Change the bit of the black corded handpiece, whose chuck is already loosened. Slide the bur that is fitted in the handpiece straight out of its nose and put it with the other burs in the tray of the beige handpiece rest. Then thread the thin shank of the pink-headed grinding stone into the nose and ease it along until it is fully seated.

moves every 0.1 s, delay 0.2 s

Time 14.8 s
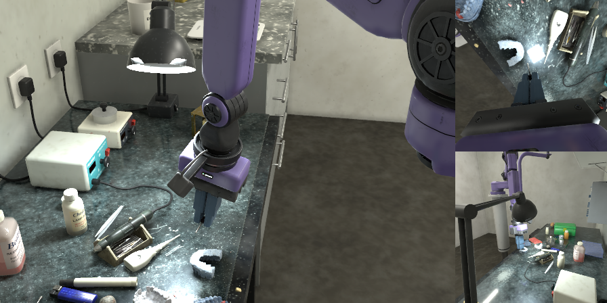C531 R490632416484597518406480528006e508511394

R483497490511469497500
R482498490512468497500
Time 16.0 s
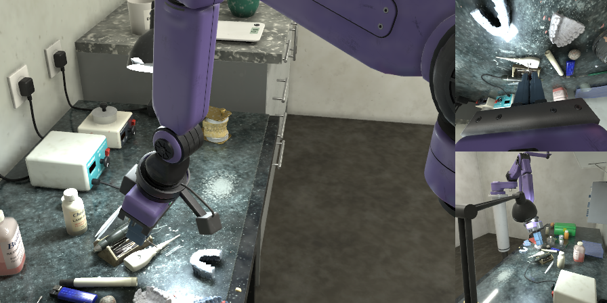C531 R465630404466590528463514408006e498514374

R479502494510469493500
R479502493510469493500
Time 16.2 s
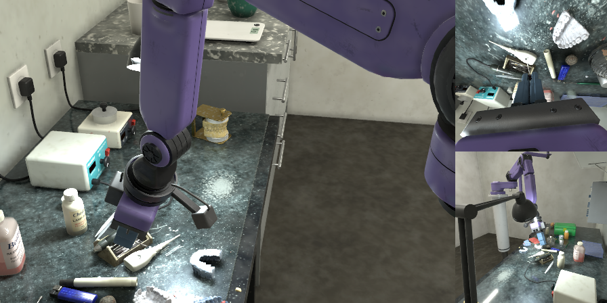C531 R461630402464589527487524404006e495515372

R479502493510469494500
R479502492510468495500
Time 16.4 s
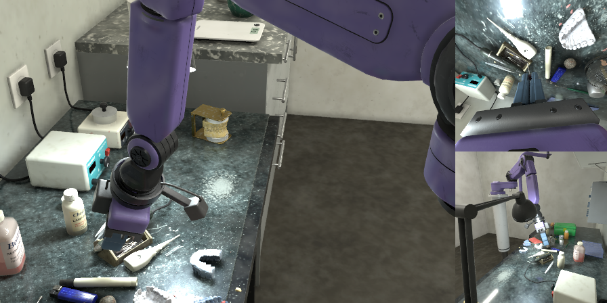C531 R456631400463589525511531406006e493516371

R481503492509469496500
R481505491508469497500
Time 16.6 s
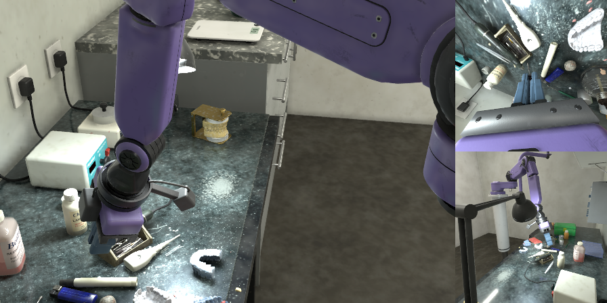C531 R451631399461589523534537414006e491517369

R483509495505474500500
R486514499501480502500
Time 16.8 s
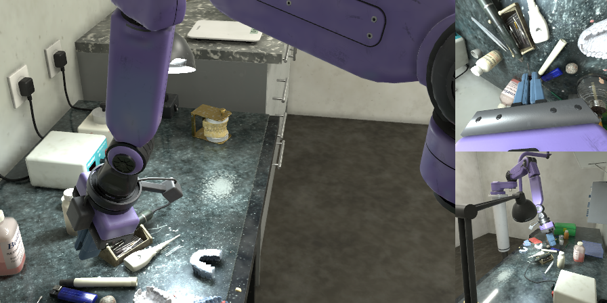C531 R447632397458589519555541427006e490518369

R491514503499488502500
R497511505497494503500
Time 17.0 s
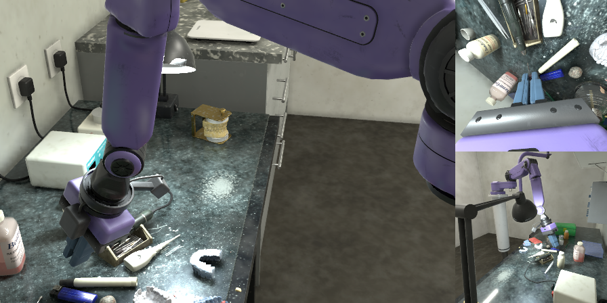C531 R444635396455588514567544440006e488521371

R500506504
hold
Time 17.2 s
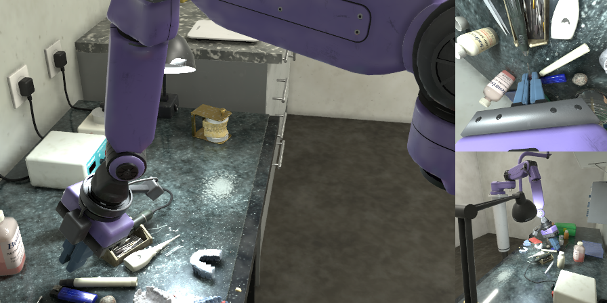C531 R442638397453588509571544445006e487524375

hold
R500500501
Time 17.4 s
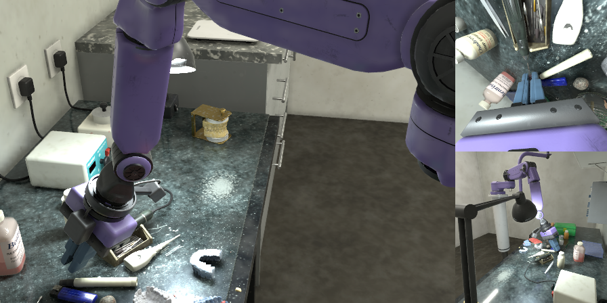C531 R442639397451587507571544445006e488526378

hold
R501499501496497503500
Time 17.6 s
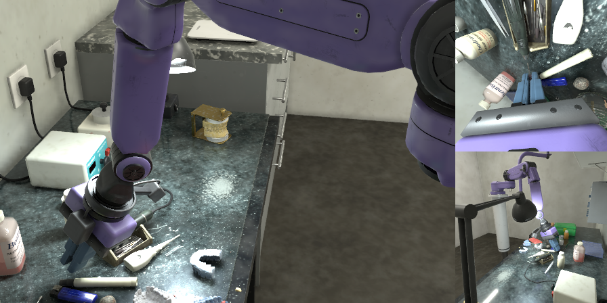C531 R442639398451587507571544445006e488526378

R503497501491494507500
R505496502489494509500
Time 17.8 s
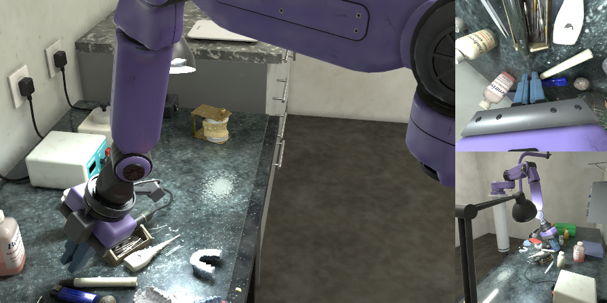C531 R442639398451587507571544445006e488526378

R504496501489494508500
R503497502492495506500
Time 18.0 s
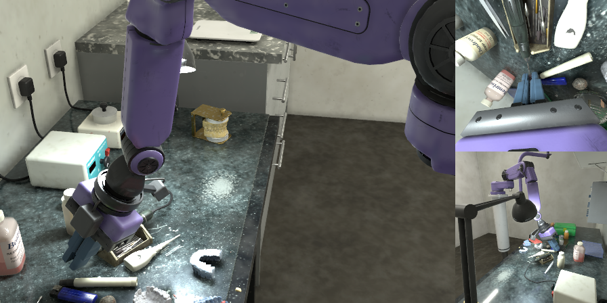C531 R443638398446584498571544445006e490526383

R503499502
R502500501
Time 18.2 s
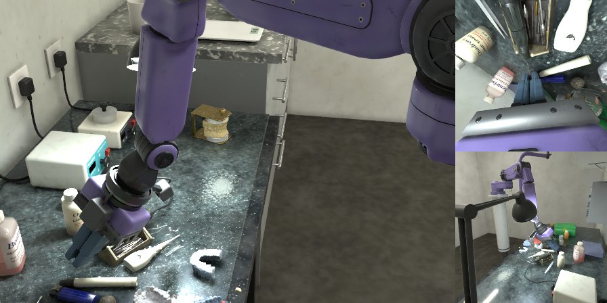C531 R444637399441580489571544445006e493528388

R501500502
hold
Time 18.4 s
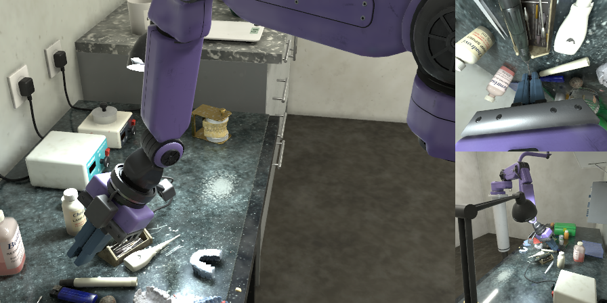C531 R444637399440579487571544445006e494528390

R501499501
hold
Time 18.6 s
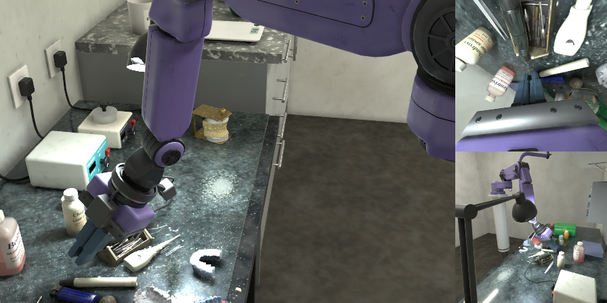C531 R444637399440579487571544445006e495528390

R501499500
R501499500
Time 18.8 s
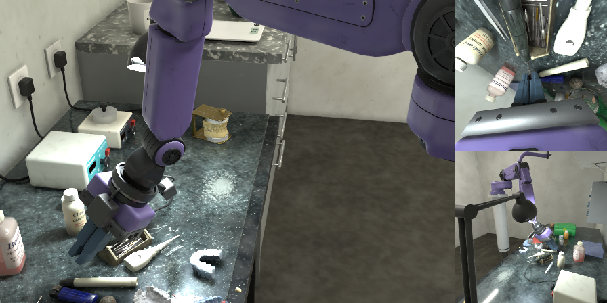C531 R445637399440579487571544445006e495528390

hold
R500500501502501498500
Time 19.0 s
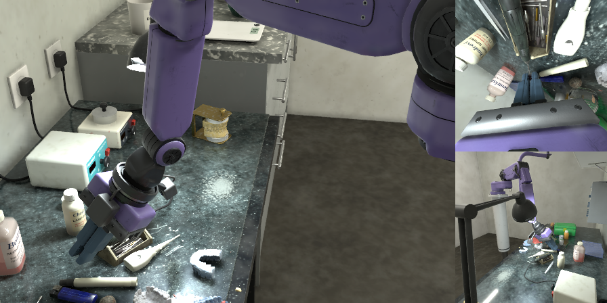C531 R445637399440579487571544445006e495528390

R499501501505503496500
R499502500507504495500
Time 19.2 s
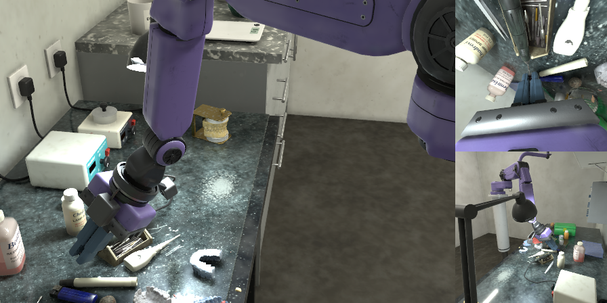C531 R445637399441579487571544445006e495528390

R499502500507504495500
R499502501506504495500
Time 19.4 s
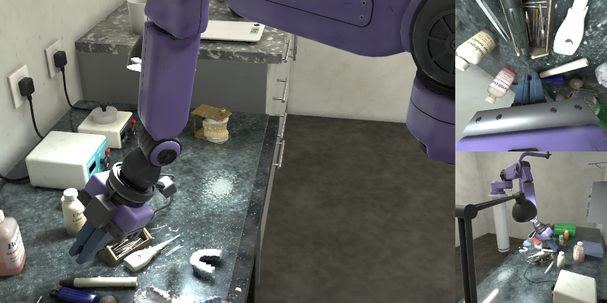C531 R445637399443582493571544445006e494527389

R499503501506504495500
R499503501507504495500
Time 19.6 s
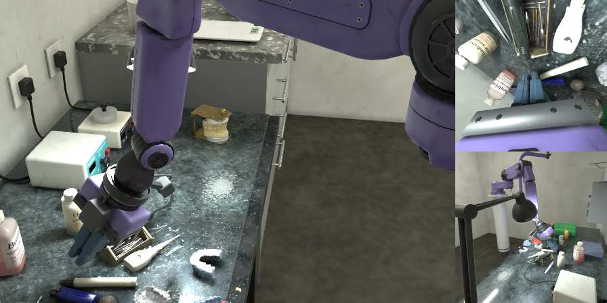C531 R444637399446584498571544445006e492526386

R499502501507504495500
R499502501506504495500
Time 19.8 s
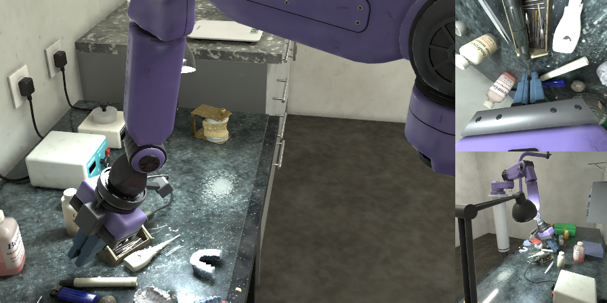C531 R444638400449586504571544445006e490525383

R499502501506504494500
R499503501507505494500
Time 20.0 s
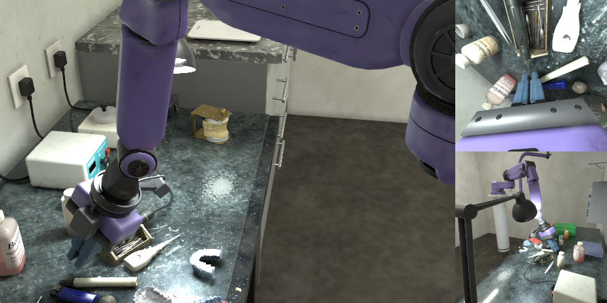C531 R444638400453588510571544445006e489525379

R499503501507504495500
R500502501505503496500
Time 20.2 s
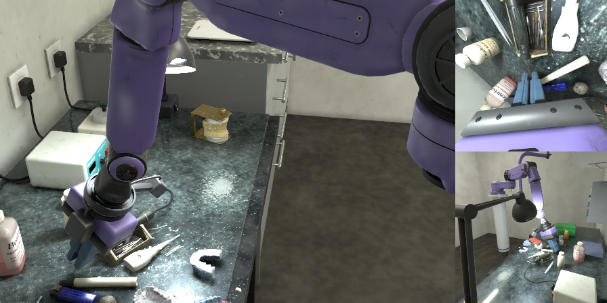C531 R444639400459589517571544445006e487526373

R501501502503502497500
R501501502503502498500
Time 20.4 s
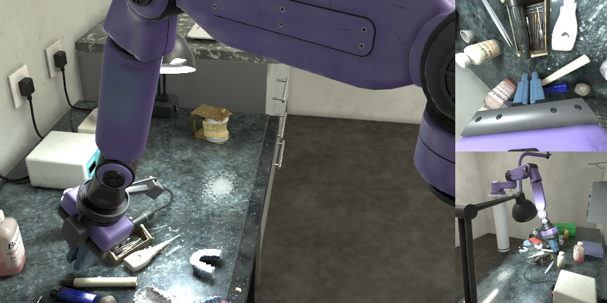C531 R444640400461590521571544445006e487527371

R500501502503502498500
hold
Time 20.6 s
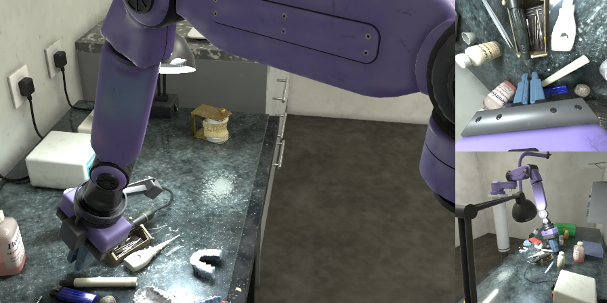C531 R444640401463590523571543445006e488528368

hold
hold
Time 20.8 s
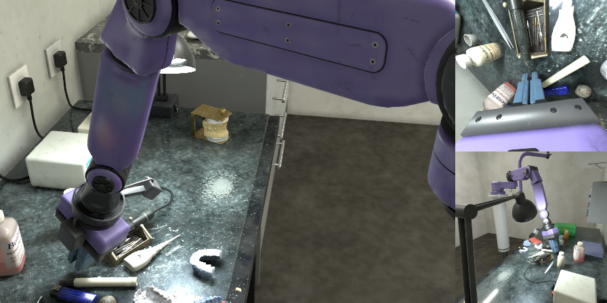C531 R444640401465590526571544445006e488529366

R506500508
R512500515
R509500512
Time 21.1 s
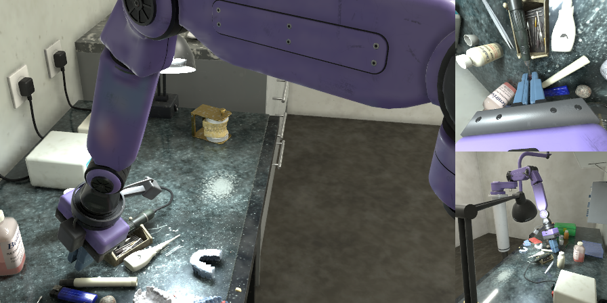C531 R444640401465590526571544445006e488530365

R503500503
hold
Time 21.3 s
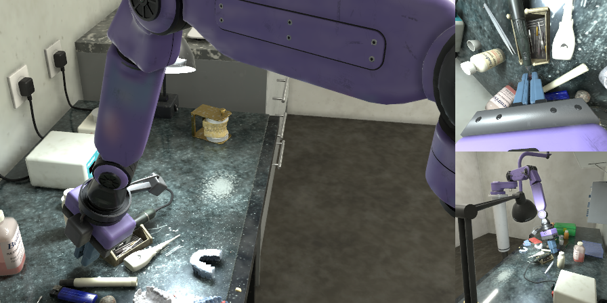C531 R447640404465590526571544445006e490529368

hold
R500500500500500500516
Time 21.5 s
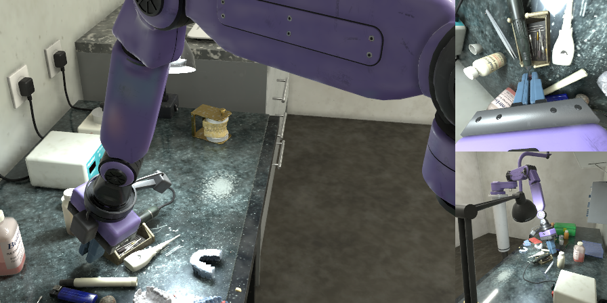C531 R447640405465590526571544445006e490529369

hold
hold
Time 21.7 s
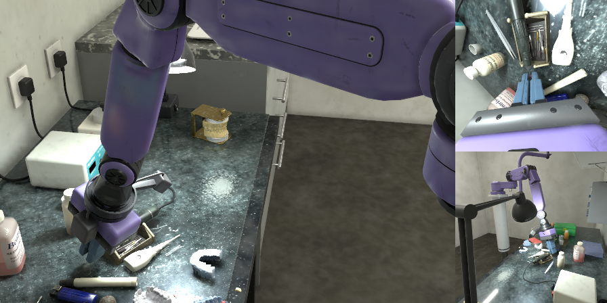C531 R447640405465590526571544445006e490529369

hold
R500499500
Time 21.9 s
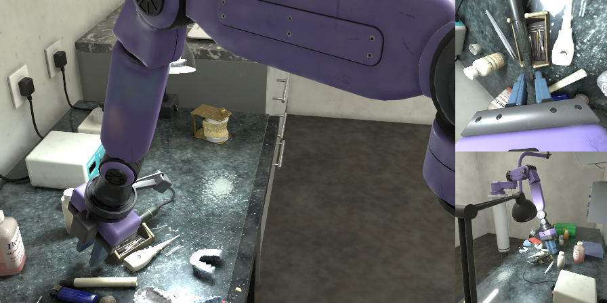C531 R447640405465590526571544445022e490529369

R502493498
R505486496500500500503
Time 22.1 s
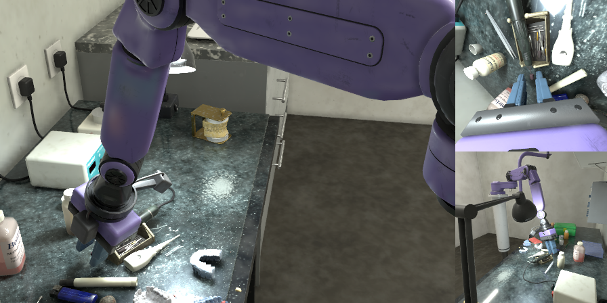C531 R447640405465590526571544445022e490529369

R509479491
R512474487500500500503
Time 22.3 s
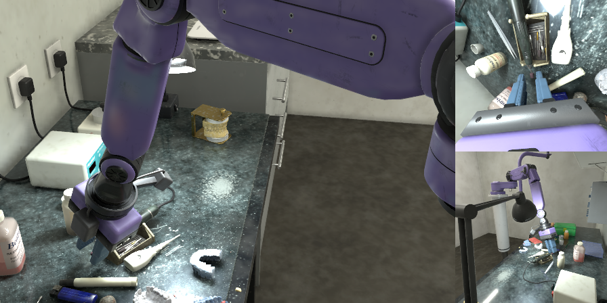C531 R448638405465590526571544445025e490528369

R512472483e507470486
R511474482e505470487
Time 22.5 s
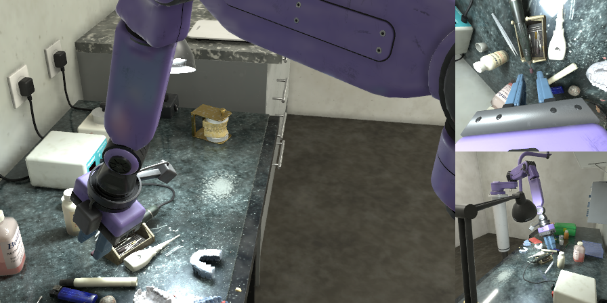C531 R450633402465590526571544445028e491523367

R509480484e503476491
R507486489e502483494
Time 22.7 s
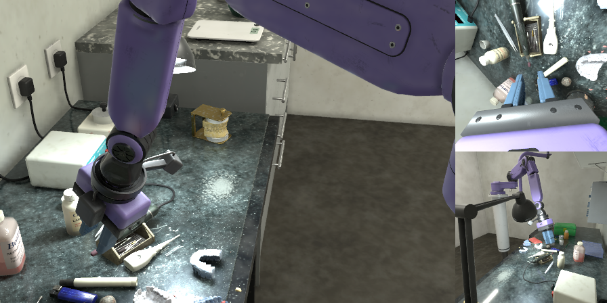C531 R453627398465590526571544445028e493516364

R503493494e500491497
Re499497500
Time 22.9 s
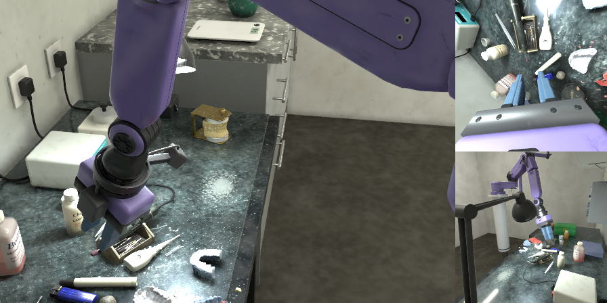C531 R455623395465590526571544445028e494510362

hold
hold
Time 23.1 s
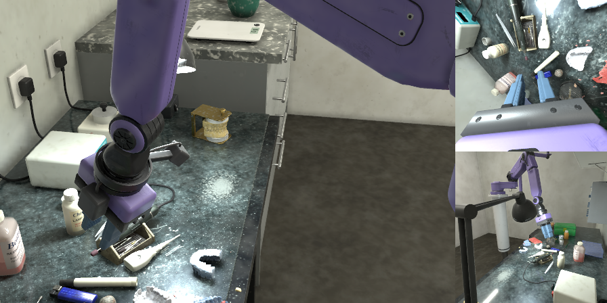C531 R455621394465590526571544445028e495508361

hold
hold
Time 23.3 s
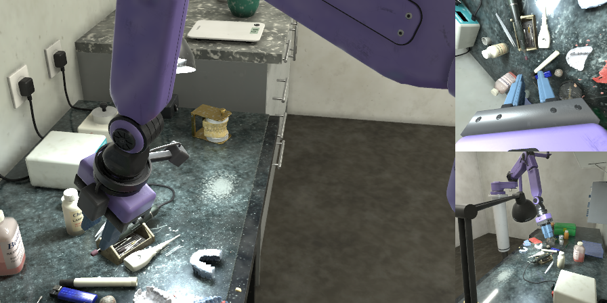C531 R455622394465590526571544445028e494508361

hold
hold
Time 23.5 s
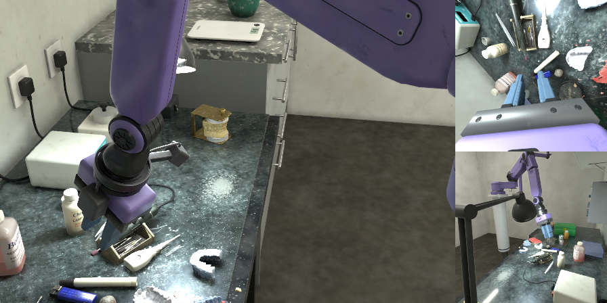C531 R455622394465590526571544445028e494508361

hold
hold
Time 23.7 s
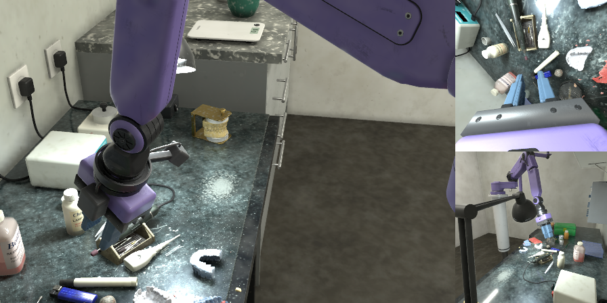C531 R455622394465590526571544445028e494508361

hold
hold
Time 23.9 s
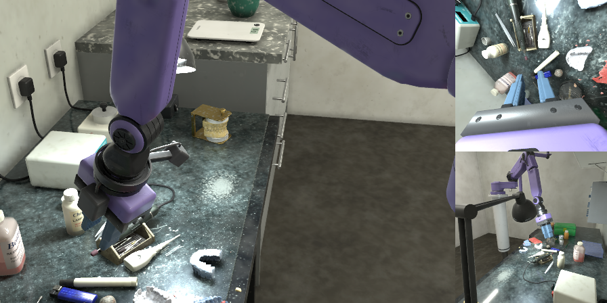C531 R455622394465590526571544445028e494508361

done
